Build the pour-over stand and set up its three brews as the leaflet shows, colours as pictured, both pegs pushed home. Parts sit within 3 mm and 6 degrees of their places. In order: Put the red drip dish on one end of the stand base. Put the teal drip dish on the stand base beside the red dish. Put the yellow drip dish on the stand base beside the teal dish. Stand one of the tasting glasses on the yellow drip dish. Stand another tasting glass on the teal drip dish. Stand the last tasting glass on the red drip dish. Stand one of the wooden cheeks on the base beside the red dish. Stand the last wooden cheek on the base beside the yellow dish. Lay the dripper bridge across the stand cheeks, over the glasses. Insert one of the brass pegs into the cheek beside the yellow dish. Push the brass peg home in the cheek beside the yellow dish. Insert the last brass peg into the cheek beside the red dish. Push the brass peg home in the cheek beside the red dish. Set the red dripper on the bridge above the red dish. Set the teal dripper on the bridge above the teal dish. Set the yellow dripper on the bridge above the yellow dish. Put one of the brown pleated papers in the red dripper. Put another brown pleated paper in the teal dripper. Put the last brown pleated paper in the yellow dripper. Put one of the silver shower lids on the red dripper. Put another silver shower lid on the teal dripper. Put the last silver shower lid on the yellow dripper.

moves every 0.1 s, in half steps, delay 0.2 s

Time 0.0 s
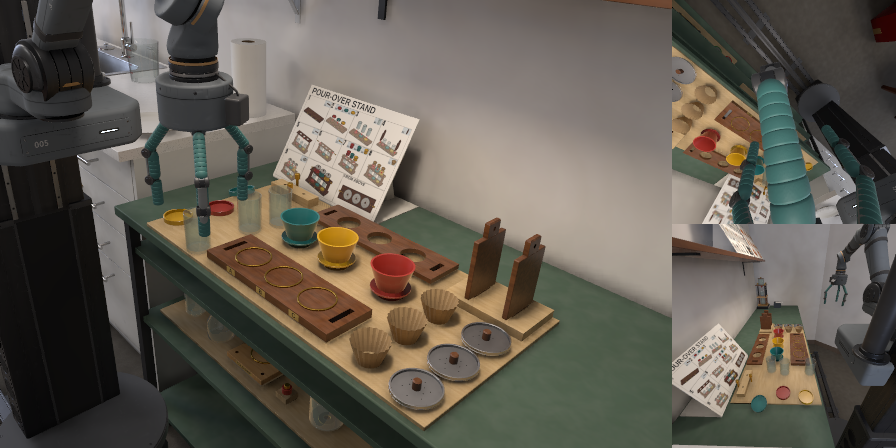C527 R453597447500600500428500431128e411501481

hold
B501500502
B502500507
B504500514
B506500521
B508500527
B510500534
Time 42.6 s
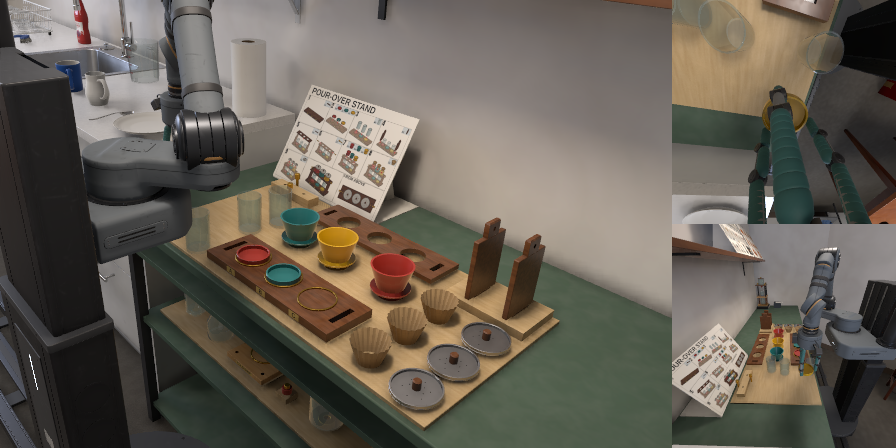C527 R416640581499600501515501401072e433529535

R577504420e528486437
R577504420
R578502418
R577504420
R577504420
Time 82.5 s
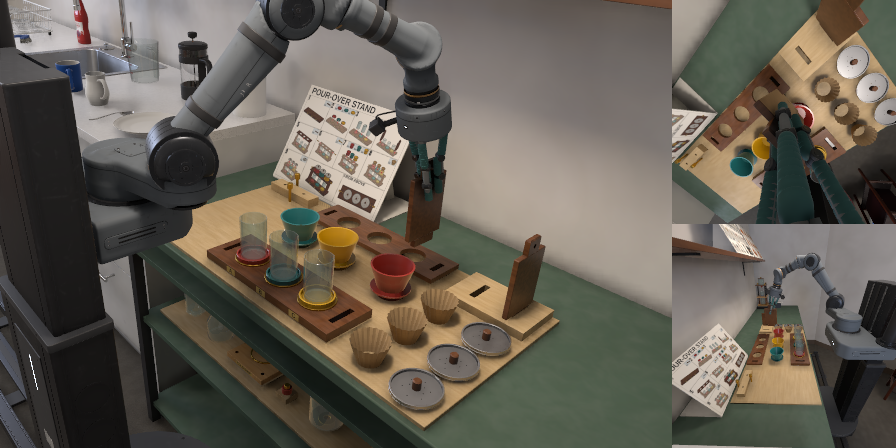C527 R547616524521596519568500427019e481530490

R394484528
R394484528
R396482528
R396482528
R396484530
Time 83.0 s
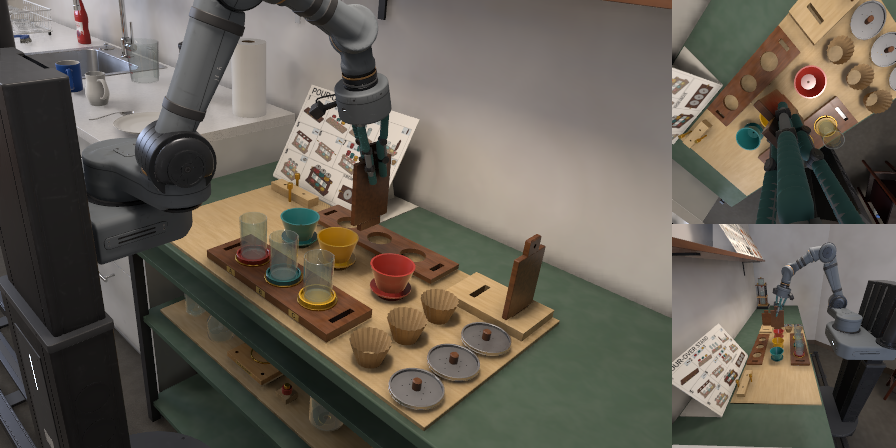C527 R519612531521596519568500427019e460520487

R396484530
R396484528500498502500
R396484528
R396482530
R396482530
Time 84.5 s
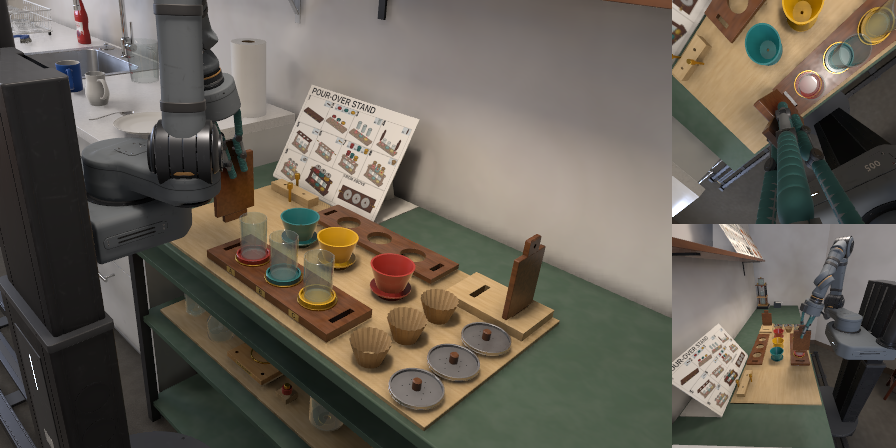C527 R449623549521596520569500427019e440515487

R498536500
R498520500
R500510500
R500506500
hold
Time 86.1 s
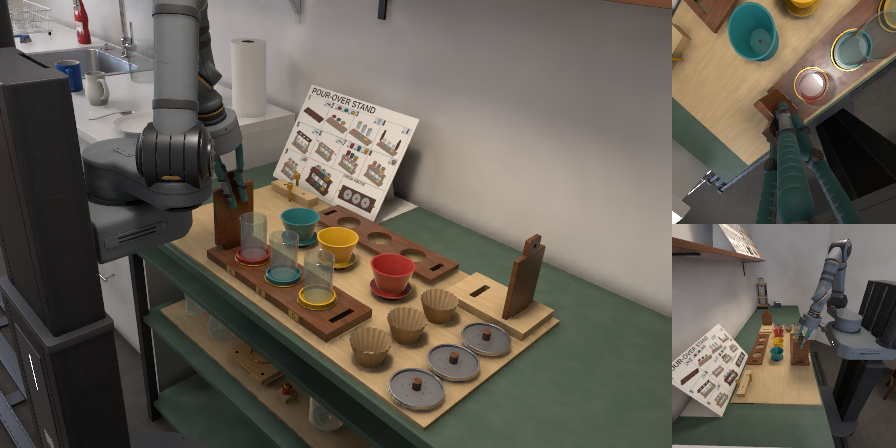C527 R449639549519596520568501427019e436520501

R500500500
hold
hold
hold
hold
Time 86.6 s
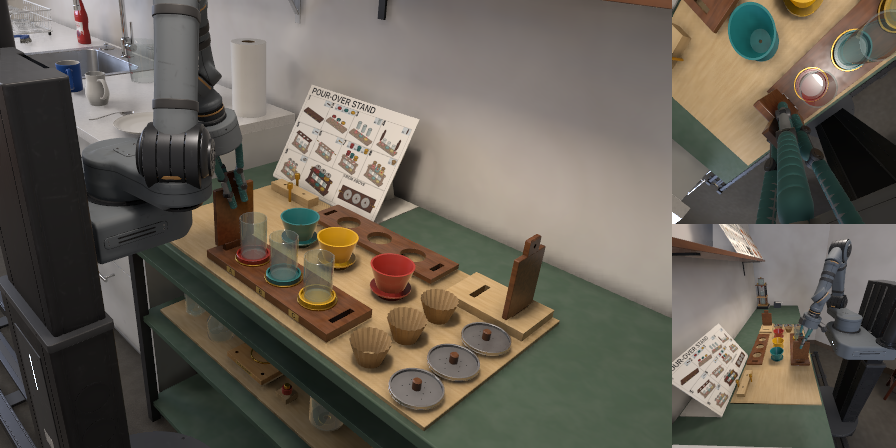C527 R449639549520596519569501427019e436520501

hold
R500496500
R500494500
R500490498
R500486500
R500486500
R500492500
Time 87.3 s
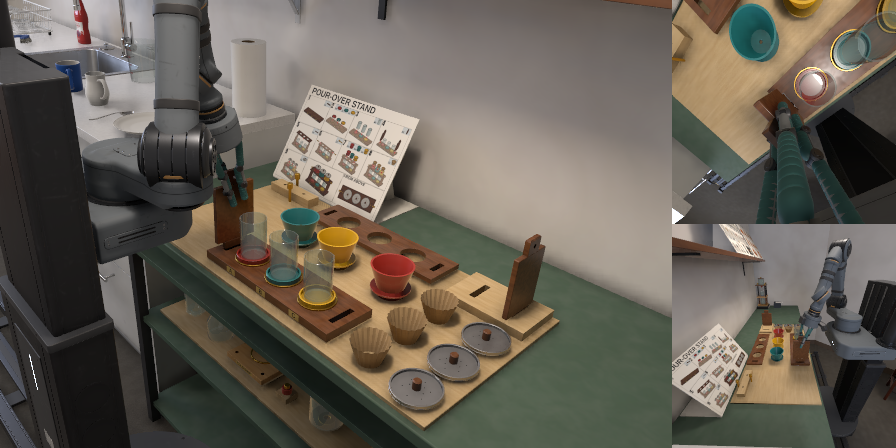C527 R449637549519596520568501427019e437519500

R500496500
R500498500
R500498500
hold
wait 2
R498504500498500500500
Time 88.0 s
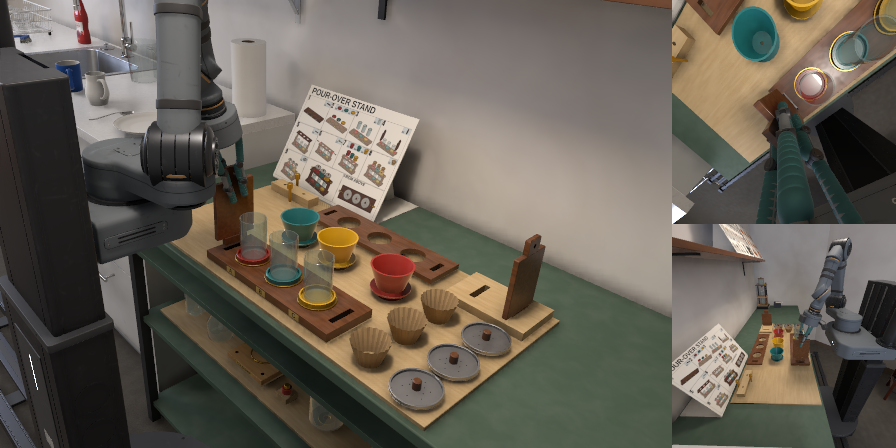C527 R449635549519596519568501427019e438518498

R498508500
R498510501
R498508500
R500508500
R500510500
R500510500
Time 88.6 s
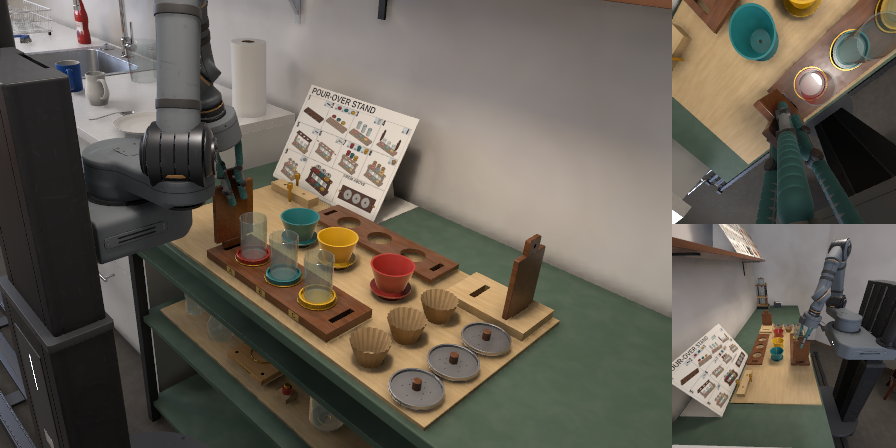C527 R449637549520596519568500427019e437519500

R500500500
hold
hold
hold
hold
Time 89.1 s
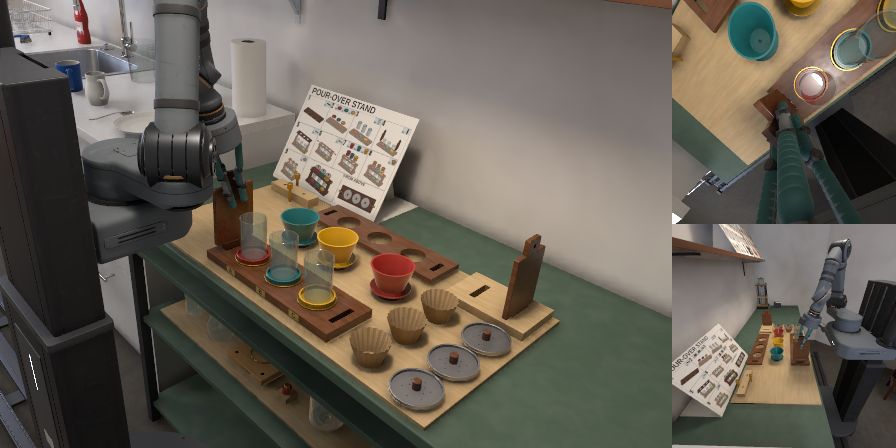C527 R449638549520596519568500427019e437519501

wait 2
R500498500
R500494500
R500488500
R500484500
R500486500
R500492500
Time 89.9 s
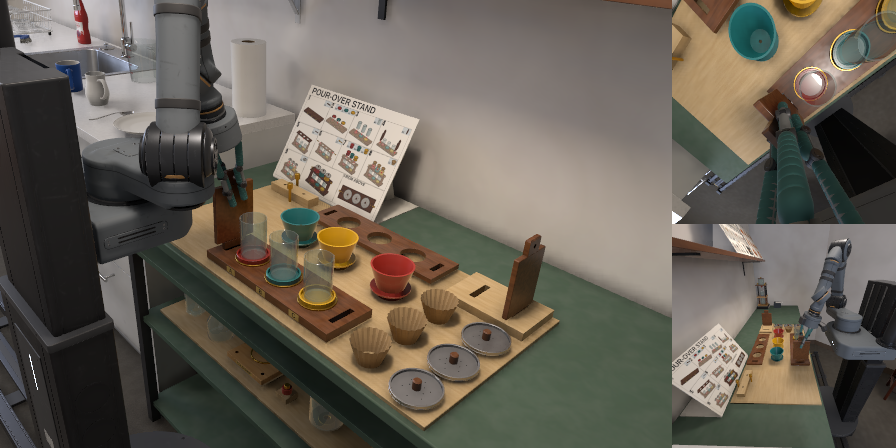C527 R449638549520596519568500427019e437519500

R500496500
hold
hold
hold
R500502500
R498506500500500498500
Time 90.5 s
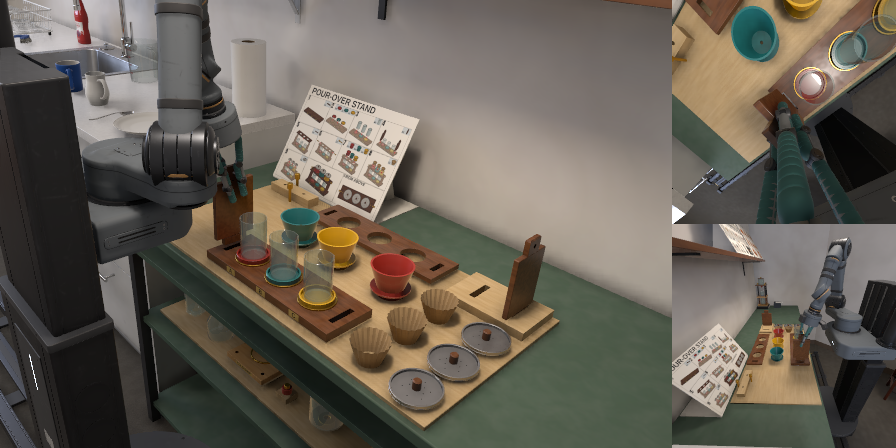C527 R449635549520596519568500427019e438518499

R499508498
R499508498502498499500
R500510500
R500510500
R500510502
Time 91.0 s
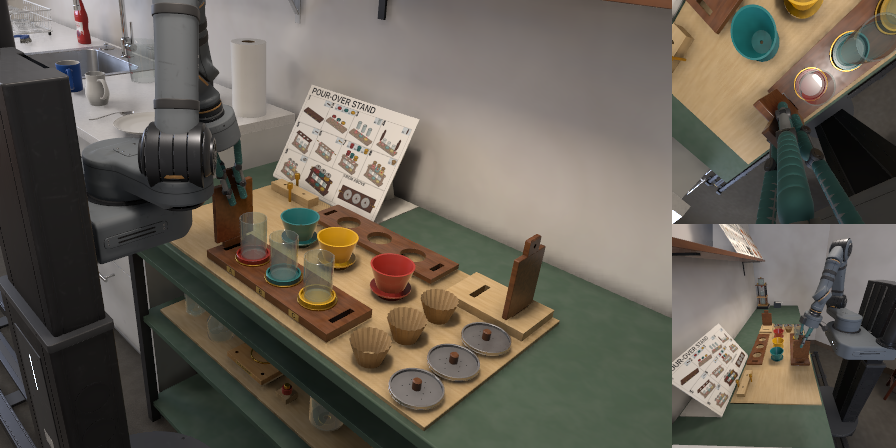C527 R449637549521596520569500428019e436519499

R500508500
R499510498
R499510498
R498510500
R500510500
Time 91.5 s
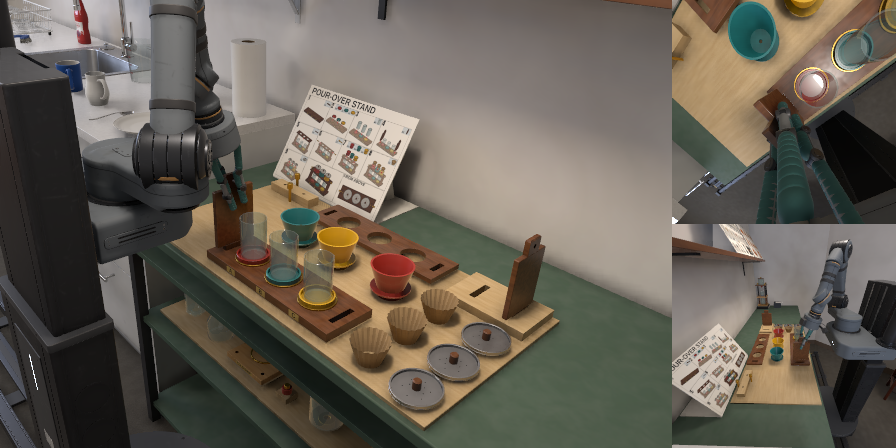C527 R449640549521596520569500428019e435520501

R500512500
R498510500
R498508500
R498504500500500502500
hold
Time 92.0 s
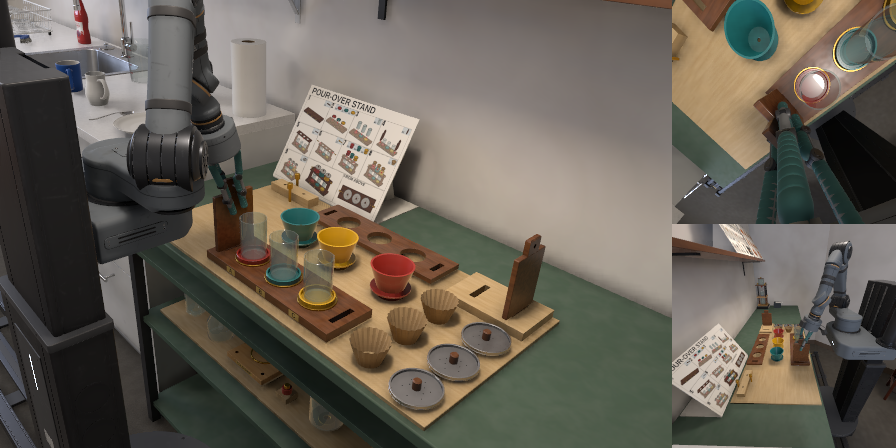C527 R449642549521596520569500427019e434522503

hold
hold
R498498500500500500500
hold
R500500500
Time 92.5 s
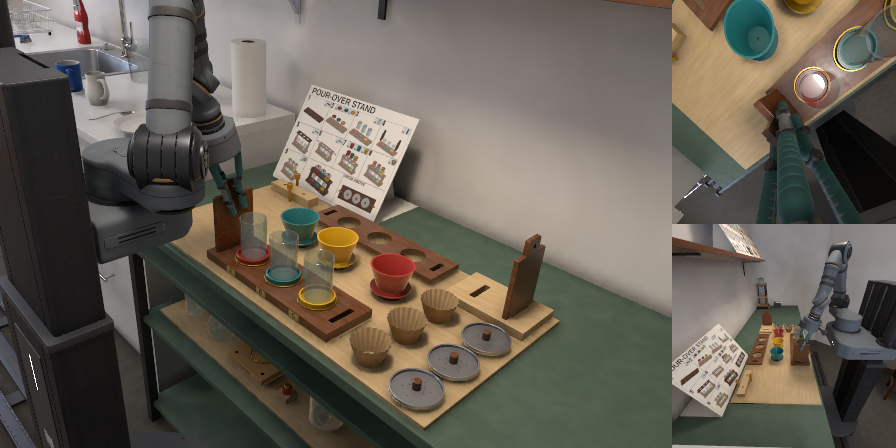C527 R449643549521596520569500427019e434522503

hold
R500500500500500500524
hold
hold
hold
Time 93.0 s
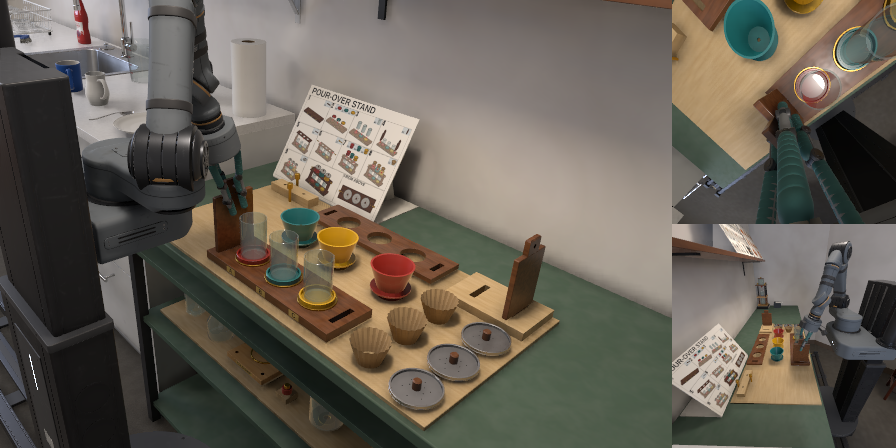C527 R449643549521596520569500427022e434522504

hold
hold
hold
hold
R499466498
R497430497
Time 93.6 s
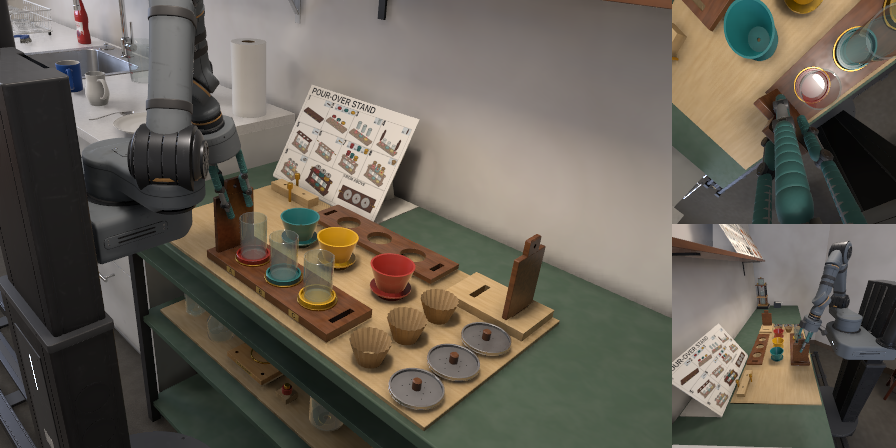C527 R449643549521596520569500427044e434522504

R497408497
R499402494500500500504
R520414486
R546436478500500498500
R577466471501502496500e494498447
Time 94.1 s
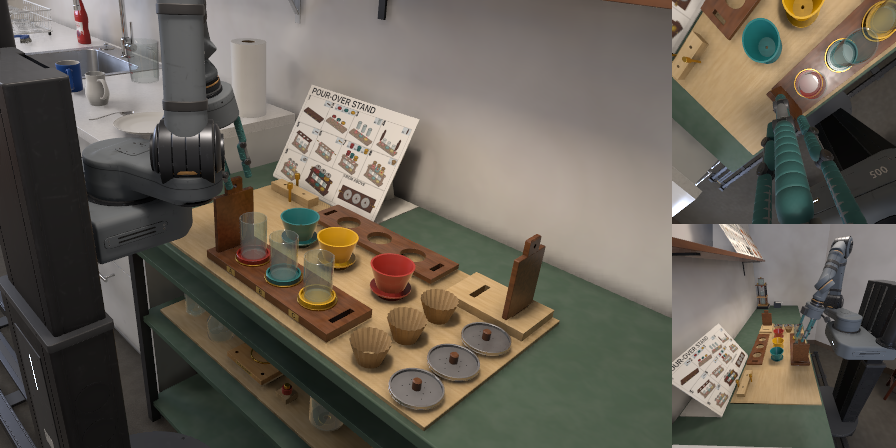C527 R448625548521596521569501428044e440515489

R599488466503502495500e477500461
R606500460504500493500e475500475
R607500458504500493500e482502487
R608500461504502493500
R608500461504502491500
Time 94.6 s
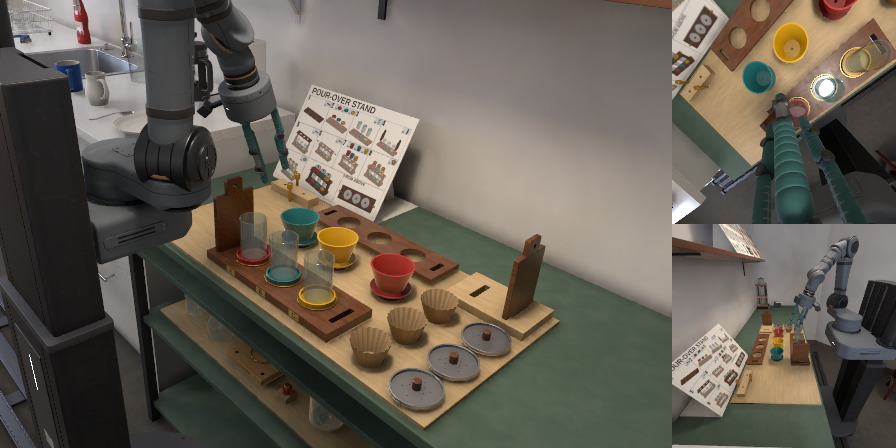C527 R468616540523595523569501428048e438514476

R609502459504500491500
R609500459504500491500
R609500459504502493500
R609500459504502493500
R609502457504502491500
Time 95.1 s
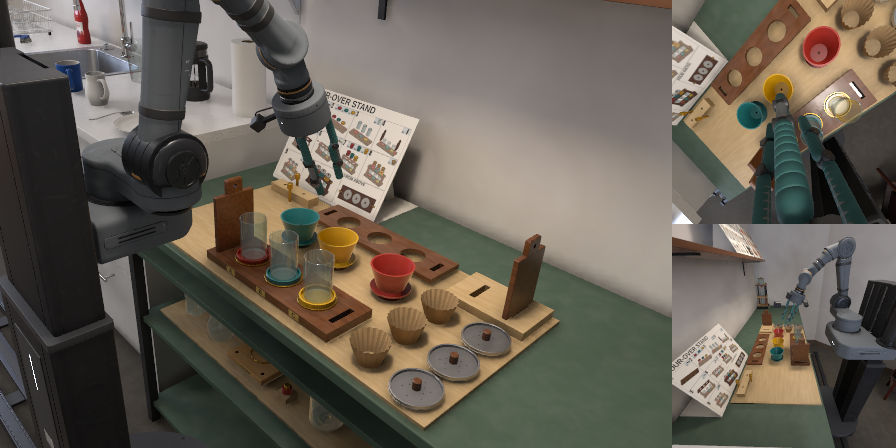C527 R499616530528592528569501428048e442515477

R607502456504502491500
R607502458504500493500
R606502460504500493500
R608502461504502493500
R606502460504502491500
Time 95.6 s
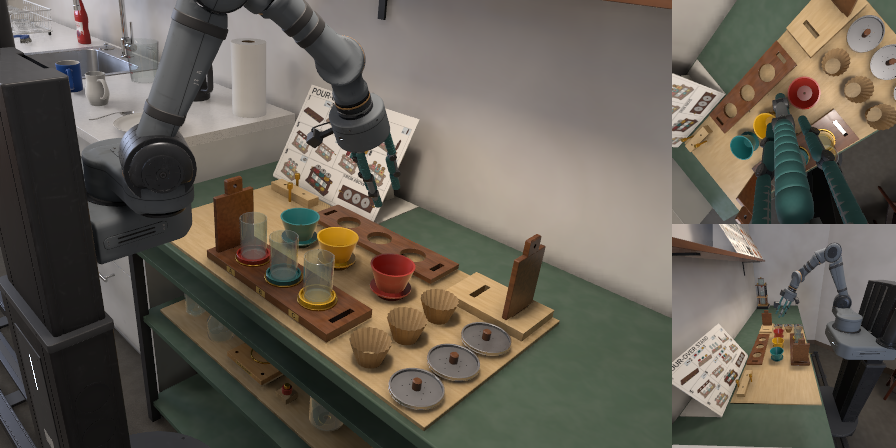C527 R525617521531590531569501428047e456519478

R605500460506502491500
R607500458506502493500
R606502460504500493500
R606502464504500493500
R606502464504502491500
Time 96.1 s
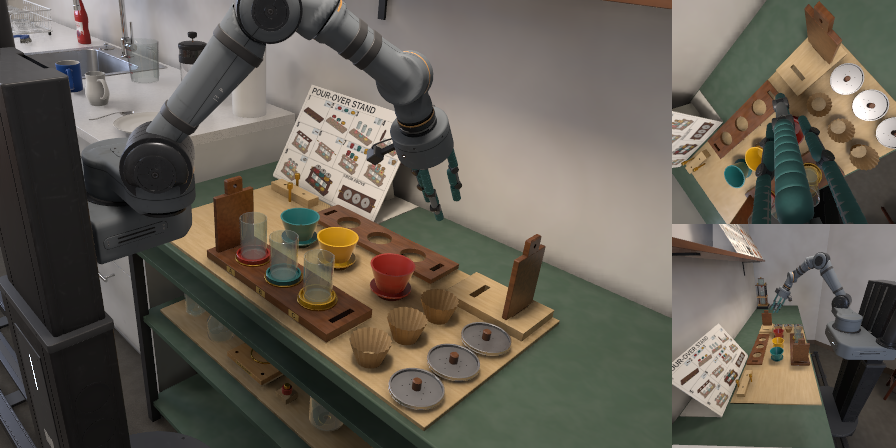C527 R553617510536587535569501427047e475528476

R606500462504502491500
R606502462506500491500
R604504464506500493500
R588516468504502493500
R565526479
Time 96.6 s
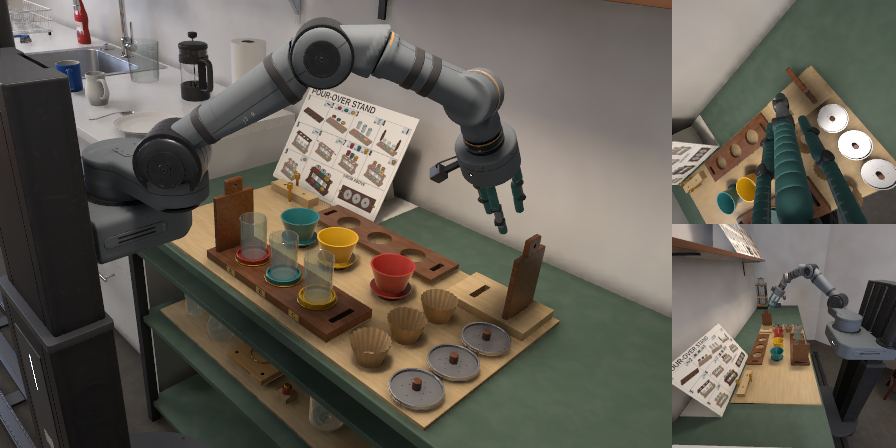C527 R584617500540583539569501428047e495543472

R534528488
R513526497
R504518499
R500512500
R500506500
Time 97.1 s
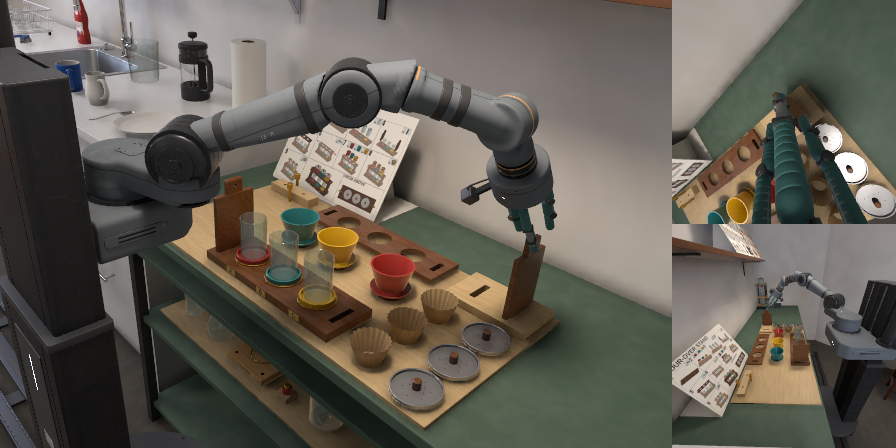C527 R596624496542581540569500427048e506557472

hold
hold
R500500500
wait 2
R503522503
R505544505502500500494
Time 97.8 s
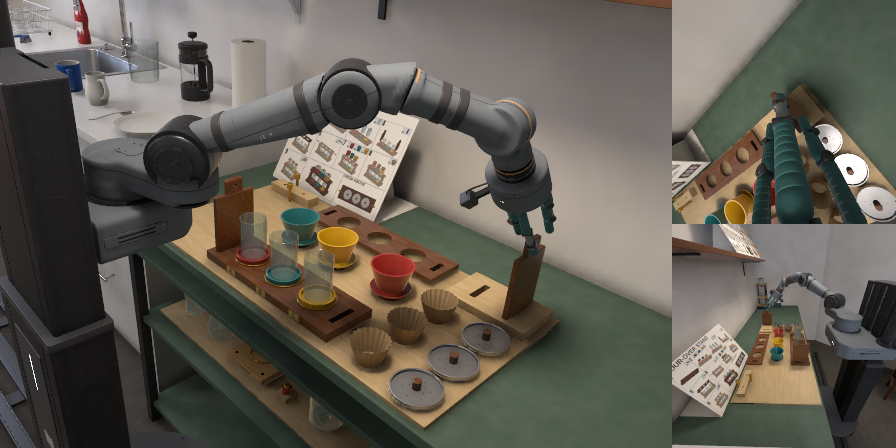C527 R596625496543581540568500427048e506557471

R508552510
R510546509
R510544511e509534504
R510544511500500500460e511536505
R510540509500500500460e511536505
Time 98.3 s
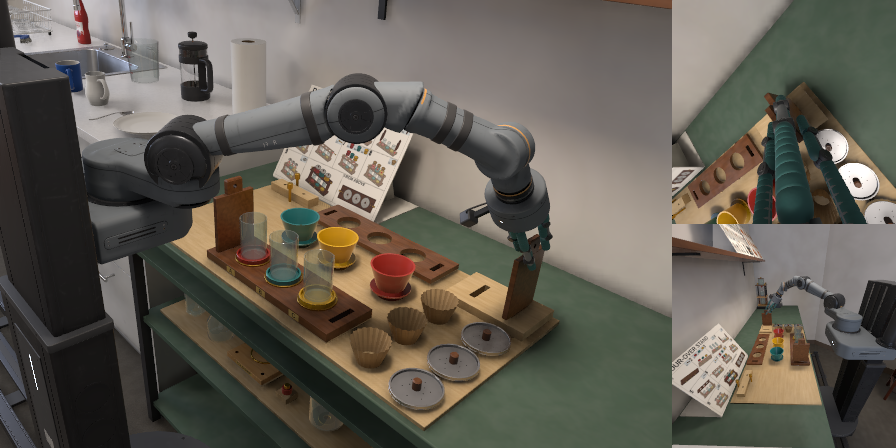C527 R597635498542581541569501427042e509563472

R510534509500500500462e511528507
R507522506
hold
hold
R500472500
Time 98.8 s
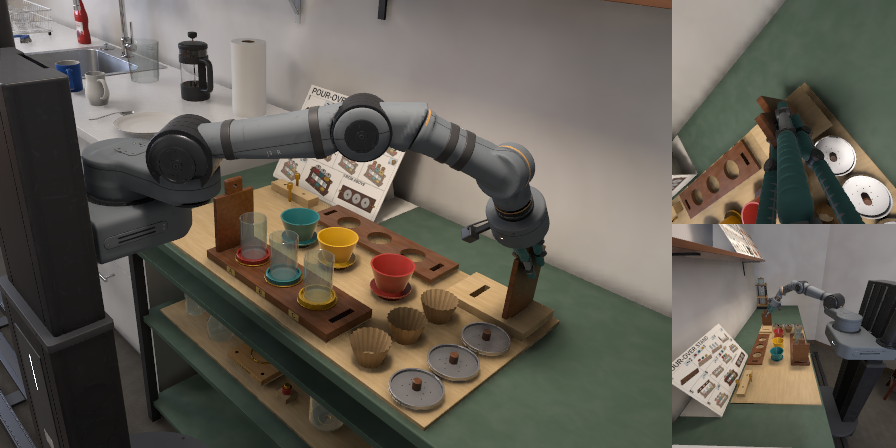C527 R600644500542581541569501427021e511571473

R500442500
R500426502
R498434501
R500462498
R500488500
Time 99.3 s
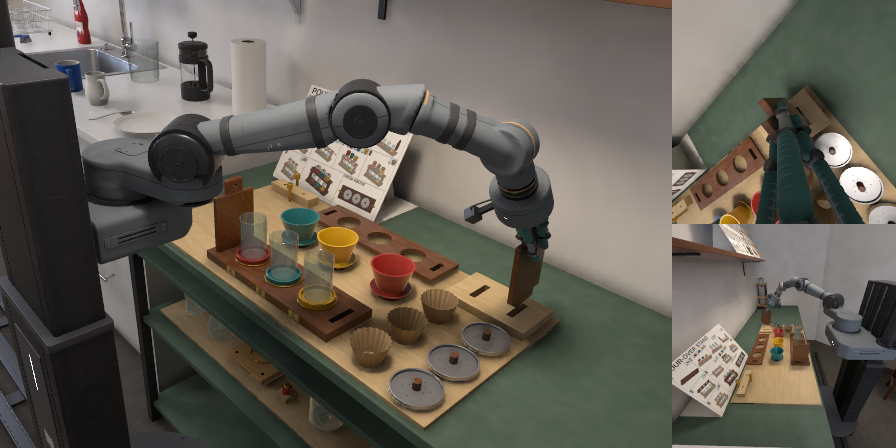C527 R600632500542581541569501427021e510565474

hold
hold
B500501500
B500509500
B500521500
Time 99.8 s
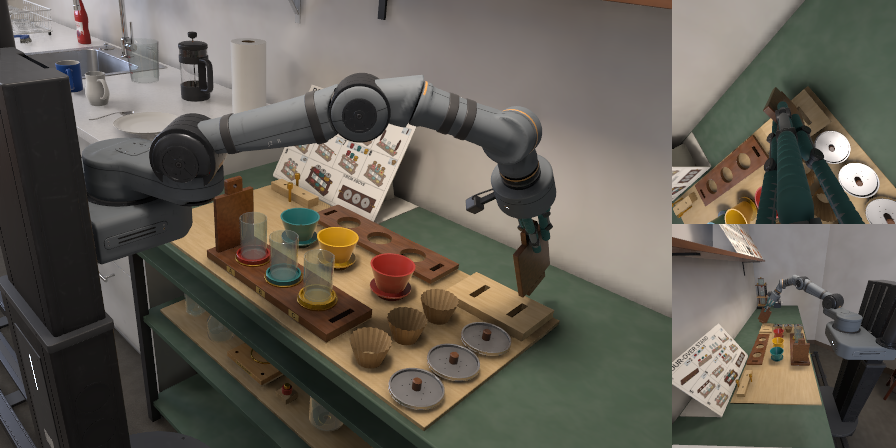C527 R599629500542581541569501427020e510563474

B500528500
R496494507499500498500 B500522500
hold
hold
hold
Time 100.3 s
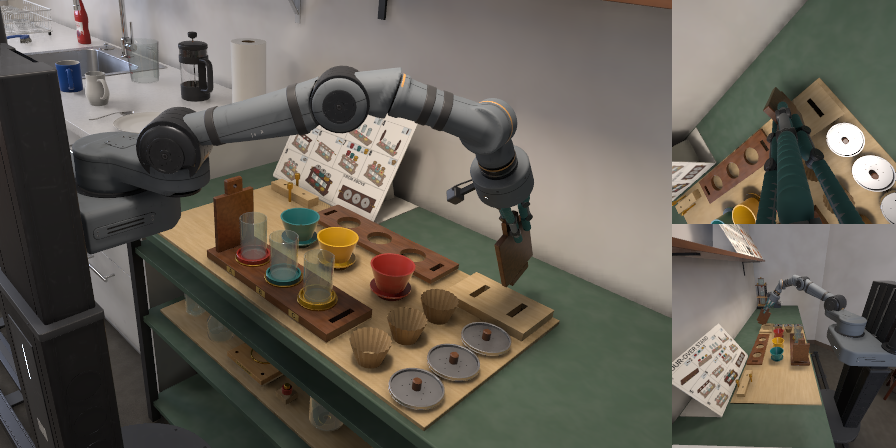C527 R592628509543581540569500427020e503563481

hold
hold
R500498502
hold
hold
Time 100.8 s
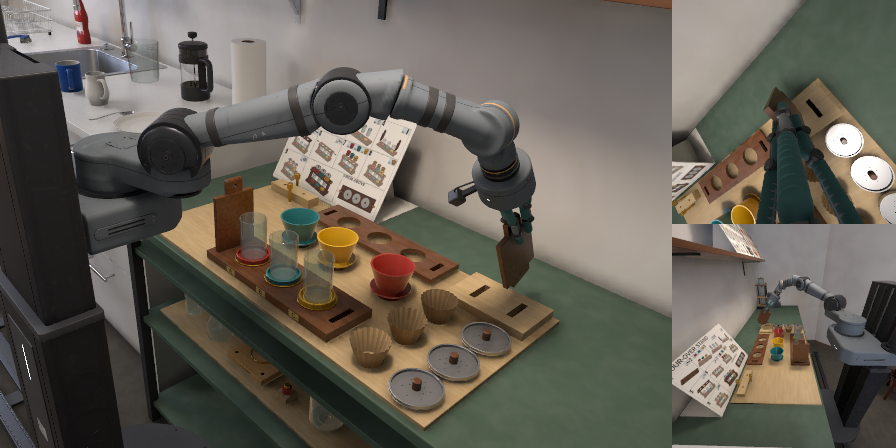C527 R593629507543581541569500427020e503563481

hold
R484474498
R465452493
R434458484
R409482478
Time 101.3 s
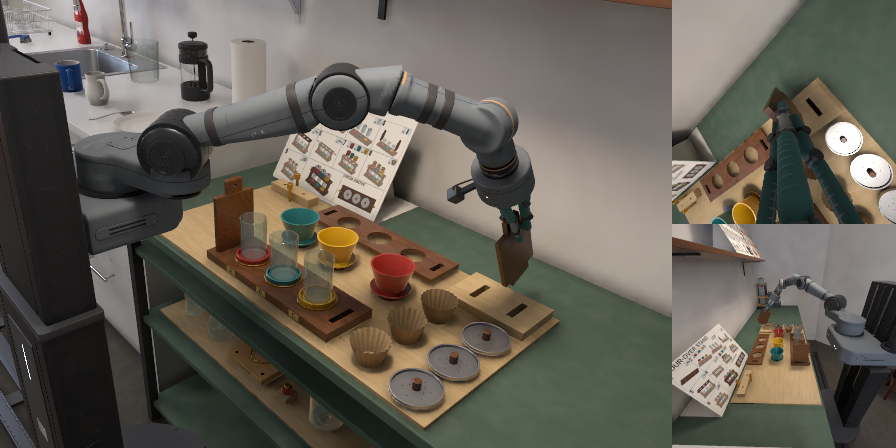C527 R591626507543581540568500427020e502561481

R397496475
R395498476
R394498478
R397498477e432442481
R397498475e437438487
